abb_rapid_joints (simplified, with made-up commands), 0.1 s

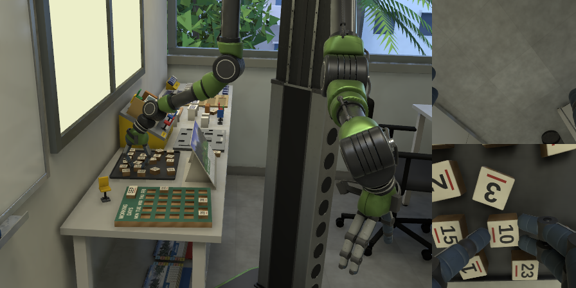R joints 57 -8 71 28 -27 141, 286 -493 33, 0 0 -100, -78 62 0, 26, tips 0 -22 145, 12 21 147, -12 21 147. L joints 41 32 53 -28 -115 -46, 442 594 234, 0 0 -100, -100 0 0, 126, tips 0 75 145, 12 -74 147, -12 -74 147. Torso joints 840. Base. Camera 1198 956 720, -64 -69 -33, -74 67 3
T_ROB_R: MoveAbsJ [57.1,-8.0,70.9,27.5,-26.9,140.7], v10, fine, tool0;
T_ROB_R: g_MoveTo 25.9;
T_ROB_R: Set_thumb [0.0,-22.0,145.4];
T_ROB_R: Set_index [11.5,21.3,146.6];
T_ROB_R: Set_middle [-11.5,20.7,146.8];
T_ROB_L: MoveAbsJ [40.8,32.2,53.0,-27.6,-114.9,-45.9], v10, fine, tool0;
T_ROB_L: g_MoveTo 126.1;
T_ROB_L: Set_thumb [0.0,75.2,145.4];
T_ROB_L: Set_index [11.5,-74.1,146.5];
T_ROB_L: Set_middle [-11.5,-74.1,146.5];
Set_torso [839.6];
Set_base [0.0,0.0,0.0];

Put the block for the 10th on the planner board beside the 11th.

T_ROB_R: MoveAbsJ [56.9,-10.4,78.6,23.8,-31.7,144.7], v400, fine, tool0;
T_ROB_R: g_MoveTo 10.3;
T_ROB_R: Set_thumb [0.0,-10.7,141.7];
T_ROB_R: Set_index [11.5,13.6,144.6];
T_ROB_R: Set_middle [-11.5,11.9,144.0];
